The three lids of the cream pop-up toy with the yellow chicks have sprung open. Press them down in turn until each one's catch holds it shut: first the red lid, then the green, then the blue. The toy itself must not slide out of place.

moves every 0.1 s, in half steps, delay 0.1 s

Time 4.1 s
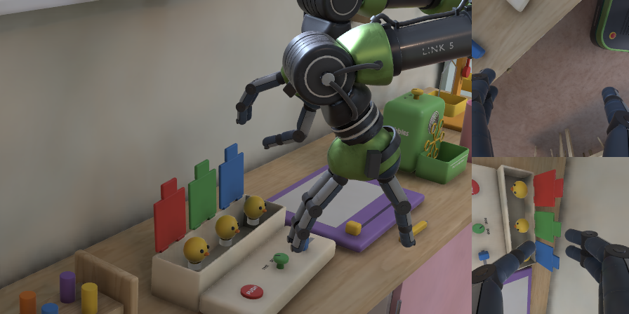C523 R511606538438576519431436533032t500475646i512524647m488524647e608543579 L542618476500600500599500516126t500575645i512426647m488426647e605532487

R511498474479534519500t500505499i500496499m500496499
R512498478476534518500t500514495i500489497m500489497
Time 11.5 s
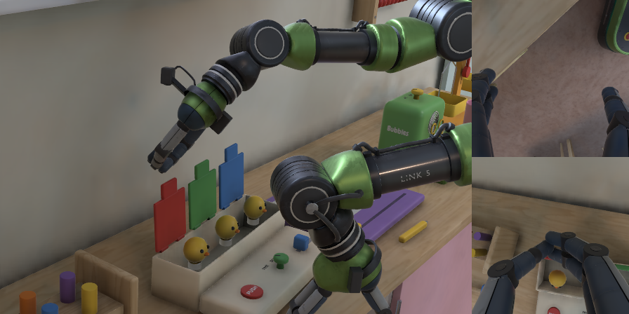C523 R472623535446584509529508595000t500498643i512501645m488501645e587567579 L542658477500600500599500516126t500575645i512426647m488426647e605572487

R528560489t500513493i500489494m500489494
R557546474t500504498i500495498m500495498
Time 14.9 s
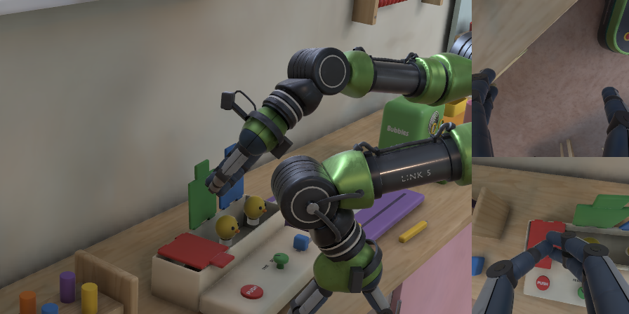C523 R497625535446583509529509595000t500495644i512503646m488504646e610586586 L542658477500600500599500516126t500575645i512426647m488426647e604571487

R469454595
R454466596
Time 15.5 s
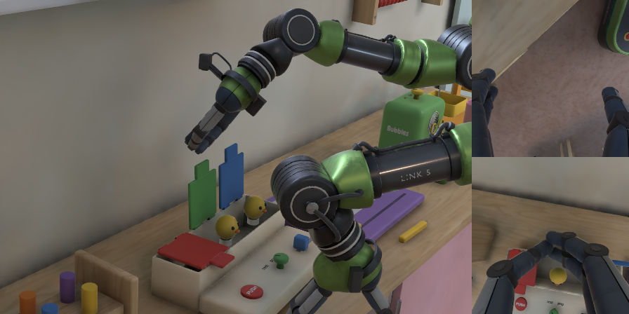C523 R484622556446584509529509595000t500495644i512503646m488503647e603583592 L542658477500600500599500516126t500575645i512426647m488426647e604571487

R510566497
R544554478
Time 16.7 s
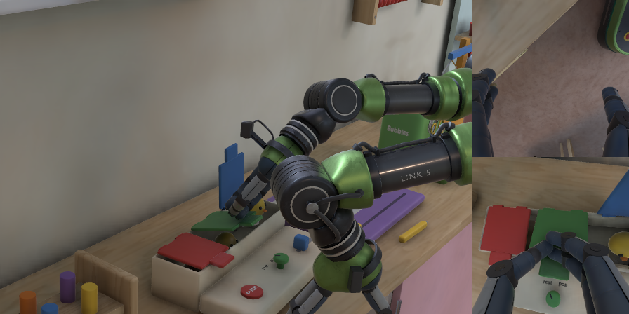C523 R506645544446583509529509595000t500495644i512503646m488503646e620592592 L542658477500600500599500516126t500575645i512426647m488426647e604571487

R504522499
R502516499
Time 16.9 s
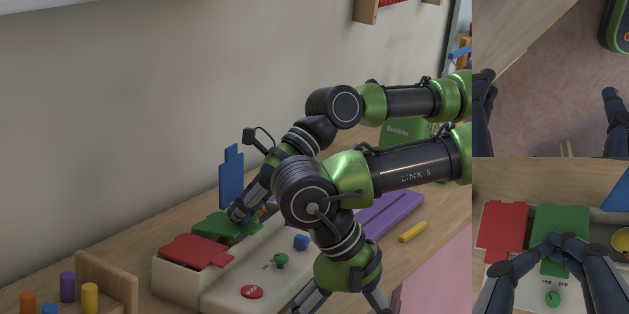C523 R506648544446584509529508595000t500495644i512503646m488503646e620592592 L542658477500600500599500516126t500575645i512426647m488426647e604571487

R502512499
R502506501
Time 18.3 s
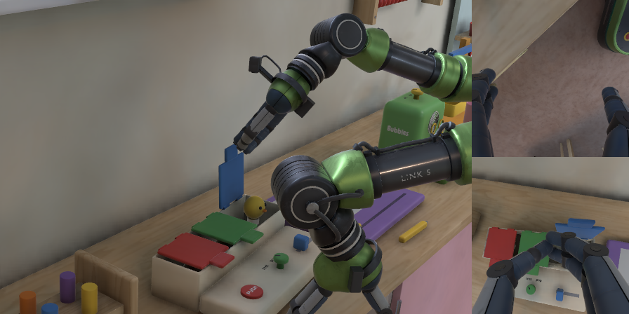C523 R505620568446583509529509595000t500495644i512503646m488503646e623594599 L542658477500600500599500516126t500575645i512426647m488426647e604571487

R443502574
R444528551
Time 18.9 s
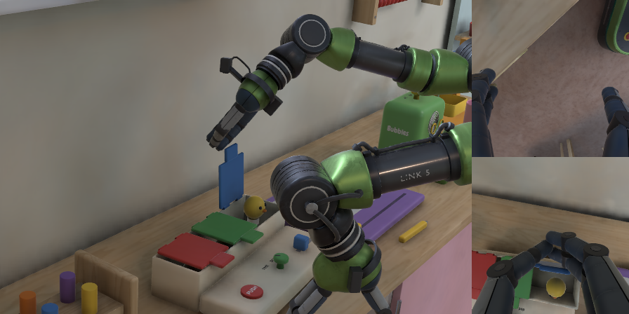C523 R496630578446584509529508595000t500495644i512503646m488503646e617592601 L542658477500600500599500516126t500575645i512426647m488426647e604571487

R574532463
R576528460
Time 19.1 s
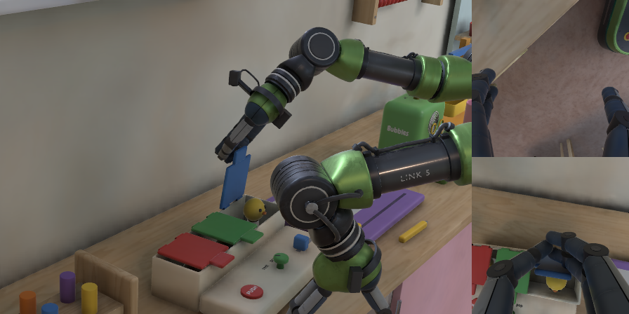C523 R502633574446584509529509595000t500495644i512503646m488503646e623594601 L542658477500600500599500516126t500575645i512426647m488426647e605572487

R570532464
R561538467
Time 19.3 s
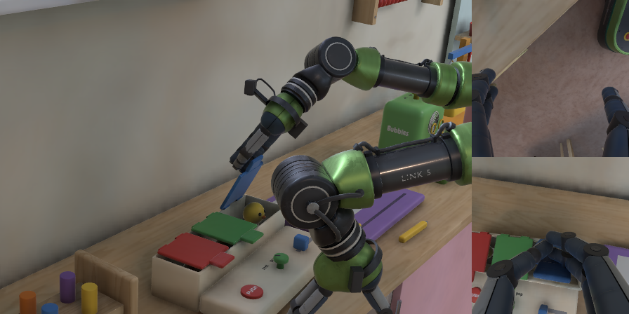C523 R509636571446583509529509595000t500495644i512503646m488503646e629596601 L542658477500600500599500516126t500575645i512426647m488426647e604571487

R551542474
R540542479
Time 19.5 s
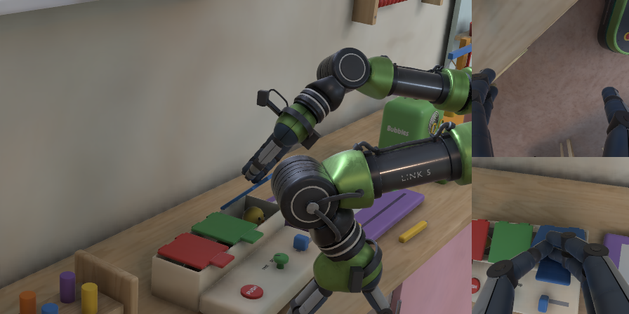C523 R513640568446583509529508595000t500495644i512503646m488503646e633597601 L542658477500600500599500516126t500575645i512426647m488426647e604571487

R529538487
R520532492
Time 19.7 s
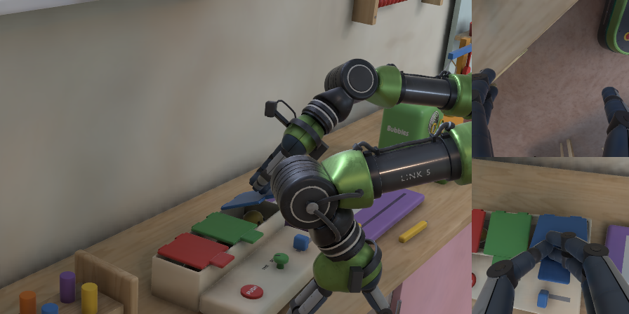C523 R516644567446583509529508595000t500495644i512503646m488503646e635597602 L542658477500600500599500516126t500575645i512426647m488426647e604571487

R513528496
R507522496
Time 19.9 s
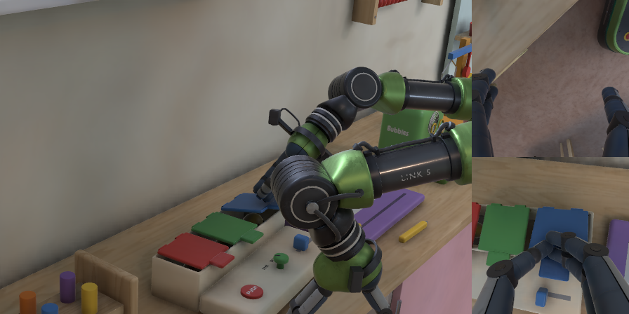C523 R518646566446584509529508595000t500495644i512503646m488503646e636597602 L542658477500600500599500516126t500575645i512426647m488426647e604571487

R504518499
R502514499
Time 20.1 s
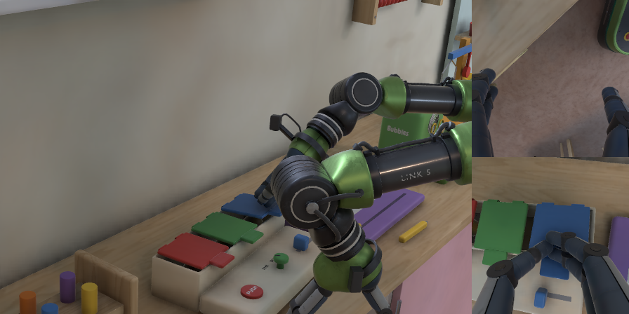C523 R518648566446584509529508595000t500495644i512503646m488503646e636597602 L542658477500600500599500516126t500575645i512426647m488426647e604571487

R502508499
hold
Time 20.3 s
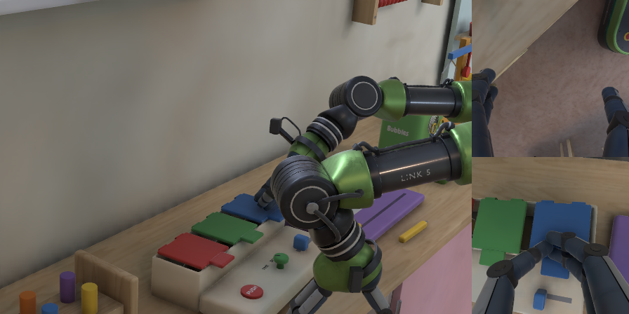C523 R518649566446584509529509595000t500495644i512503646m488503646e636597602 L542658477500600500599500516126t500575645i512426647m488426647e604571487

R502500501
hold
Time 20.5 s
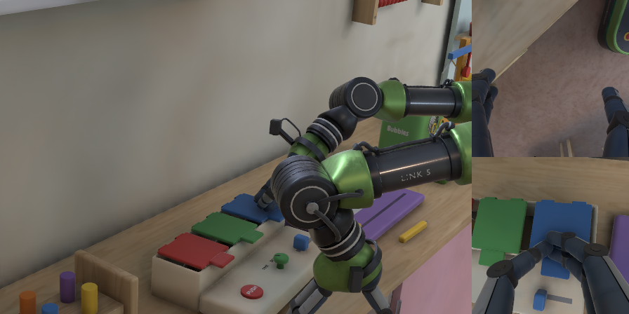C523 R518649566446583509529509595000t500495644i512503646m488503646e636597602 L542658477500600500599500516126t500575645i512426647m488426647e604571487

hold
hold
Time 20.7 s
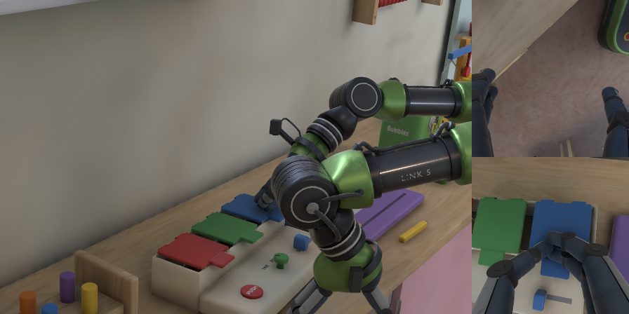C523 R518650566446584509529509595000t500495644i512503646m488503646e636597602 L542658477500600500599500516126t500575645i512426647m488426647e604571487

R504458499
R509416495
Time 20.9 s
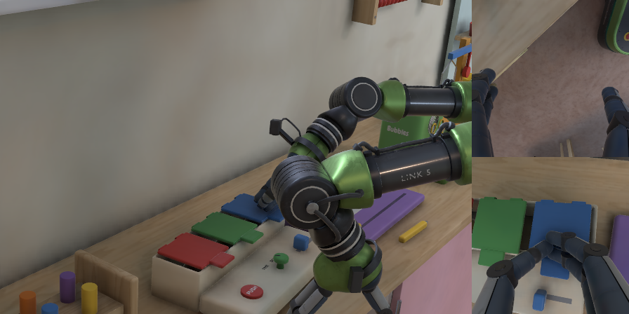C523 R518648566446584509529508595000t500495644i512503646m488503646e637598602 L542658477500600500599500516126t500575645i512426647m488426647e604571487

R517386488t500496500i500503500m500504500
R530386480t500487502i500512501m500513501
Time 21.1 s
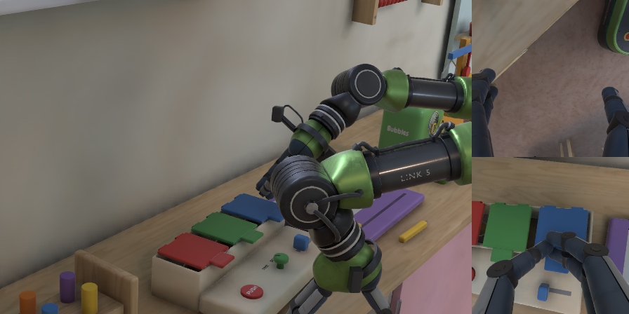C523 R519638565446583509529509595000t500494644i512504646m488503646e638598602 L542658477500600500599500516126t500575645i512426647m488426647e604571487

R540394467t500482502i500518501m500518501
R551404455t500485501i500517500m500517500
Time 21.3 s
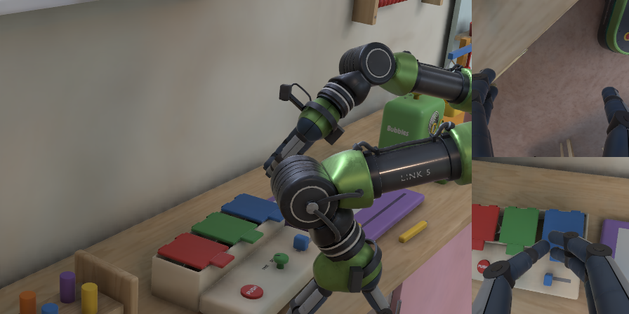C523 R522628562446583509529509595011t500484645i512512647m488512647e639598602 L542658477500600500599500516126t500575645i512426647m488426647e604571487

R560414444t500491500i500511500
R563428441m500505500
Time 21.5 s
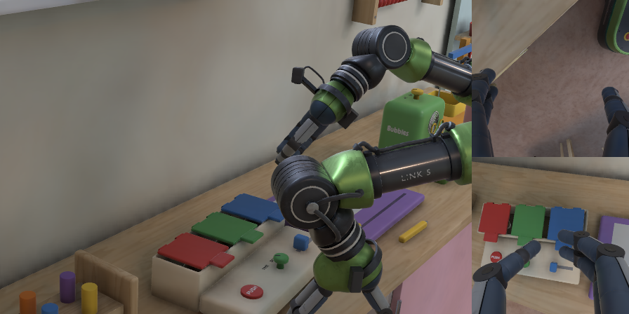C523 R527620558446583509529509595027t500477646i512521647m488521646e640598601 L542658477500600500599500516126t500575645i512426647m488426647e604571487

R548452458
R525478480
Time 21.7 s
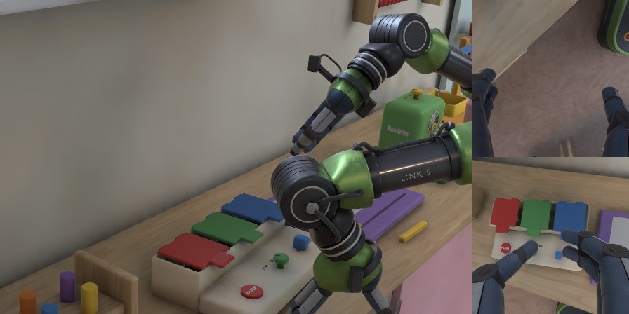C523 R532615553446583509529509595030t500476645i512522647m488523647e641598601 L542658477500600500599500516126t500575645i512426647m488426647e604571487

hold
hold
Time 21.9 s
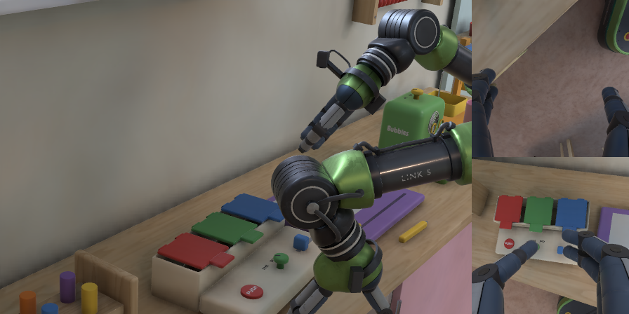C523 R533614552446583509529508595030t500476645i512523647m488523647e641598601 L542658477500600500599500516126t500575645i512426647m488426647e604571487

hold
hold
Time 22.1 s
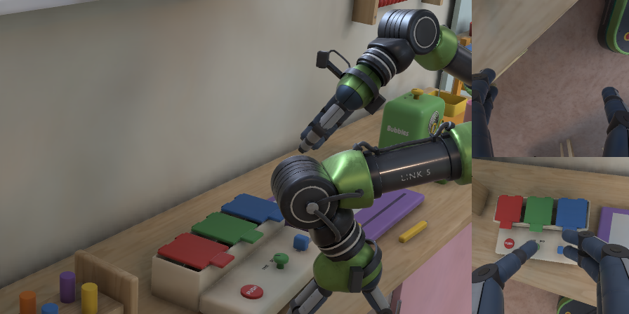C523 R533615552446584509529508595030t500476645i512523647m488523647e641598601 L542658477500600500599500516126t500575645i512426647m488426647e604571487

hold
R502500499
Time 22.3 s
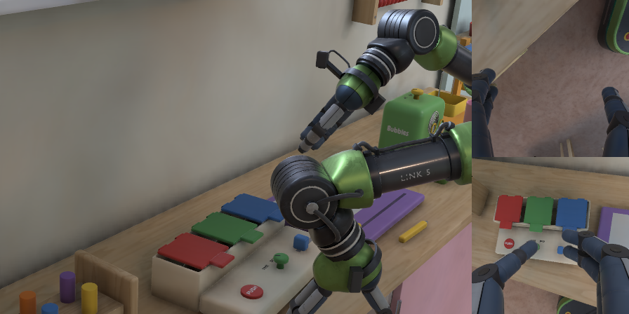C523 R533615552446584509529509595030t500476645i512523647m488523647e641598601 L542658477500600500599500516126t500575645i512426647m488426647e604571487

hold
hold
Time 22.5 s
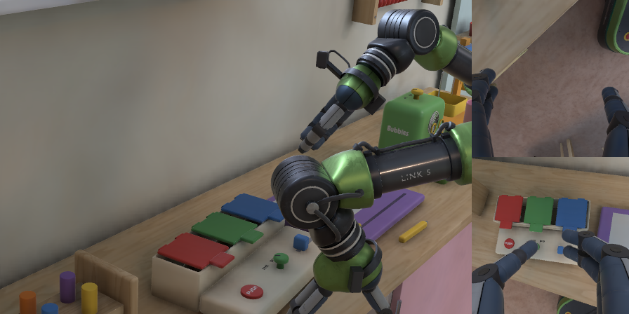C523 R533615552446584509529508595030t500476645i512523647m488523647e641598601 L542658477500600500599500516126t500575645i512426647m488426647e604571487

hold
hold
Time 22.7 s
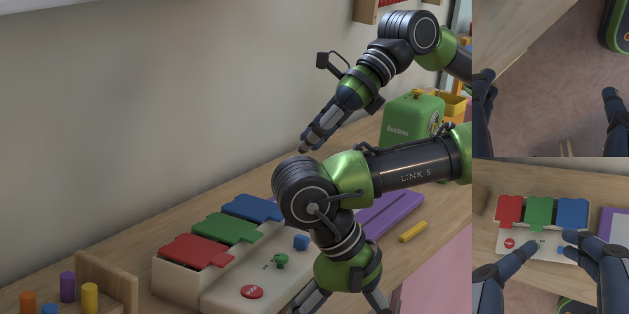C523 R533615552446584509529508595030t500476645i512523647m488523647e641598601 L542658477500600500599500516126t500575645i512426647m488426647e604571487

hold
hold
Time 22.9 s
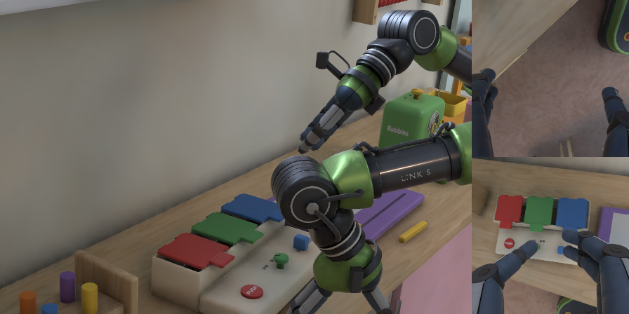C523 R533615552446584509529509595030t500476645i512523647m488523647e641598601 L542658477500600500599500516126t500575645i512426647m488426647e604571487

hold
hold
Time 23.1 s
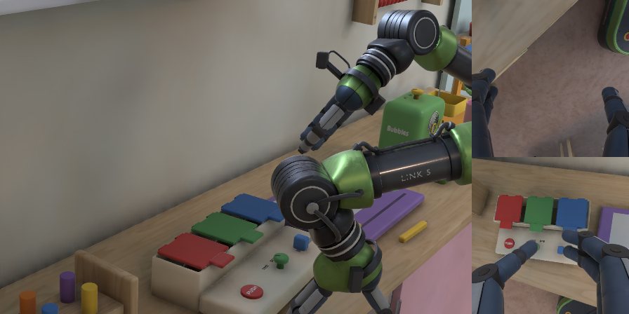C523 R533615552446584509529509595030t500476645i512523647m488523647e641598601 L542658477500600500599500516126t500575645i512426647m488426647e604571487

hold
hold
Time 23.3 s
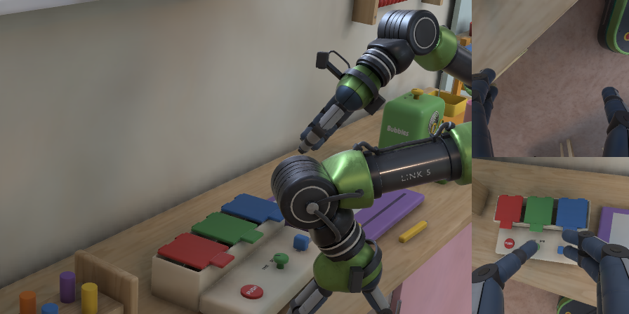C523 R533615552446584509529509595030t500476645i512523647m488523647e641598601 L542658477500600500599500516126t500575645i512426647m488426647e604571487

hold
hold
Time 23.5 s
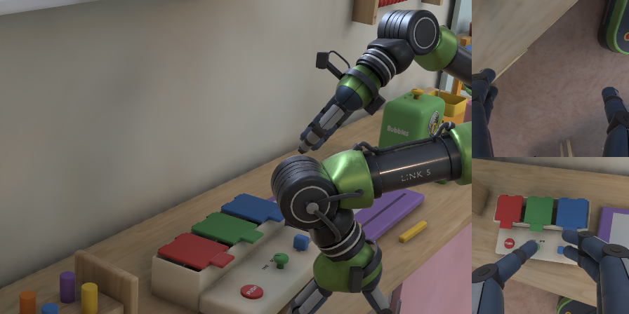C523 R533615552446584509529509595030t500476645i512523647m488523647e641598601 L542658477500600500599500516126t500575645i512426647m488426647e604571487

hold
hold
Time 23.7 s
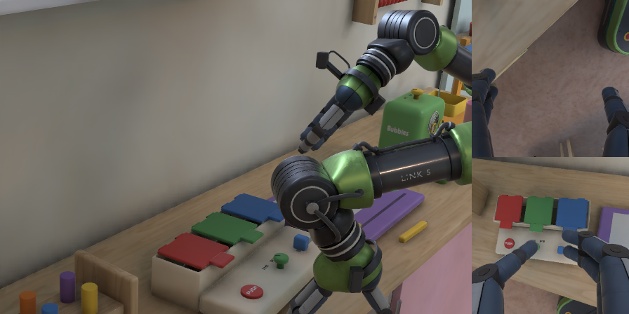C523 R533615552446584509529509595030t500476645i512523647m488523647e641598601 L542658477500600500599500516126t500575645i512426647m488426647e604571487

hold
hold
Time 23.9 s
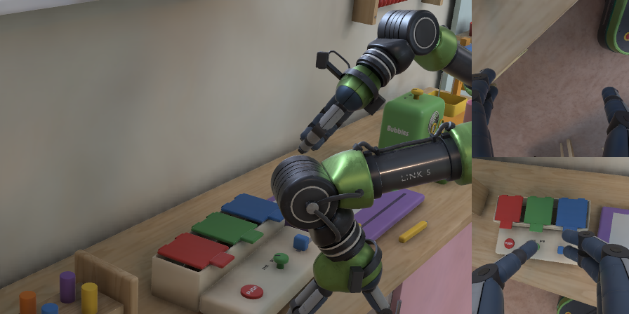C523 R533615552446584509529509595030t500476645i512523647m488523647e641598601 L542658477500600500599500516126t500575645i512426647m488426647e604571487

done
